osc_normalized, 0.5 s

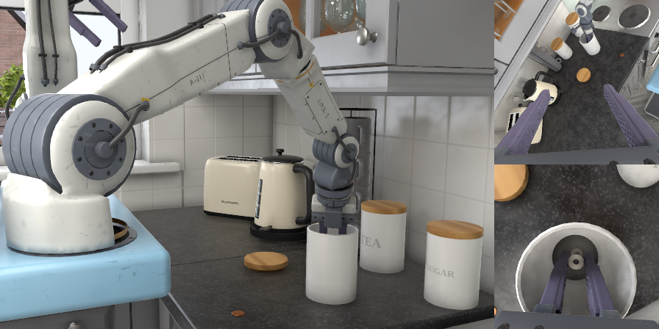R 791 101 979, 15 24 -96, 84 -55 -1, 22. L 413 397 1433, 66 -32 -68, -71 -57 -41, 80. Camera 232 -764 1310, 39 91 -14, 92 -40 1

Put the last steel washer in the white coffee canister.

[0.007, 0.000, -0.033, -0.033, 0.016, 0.000, 0.08, 0.000, 0.000, 0.000, 0.000, 0.000, 0.000, -1.00]
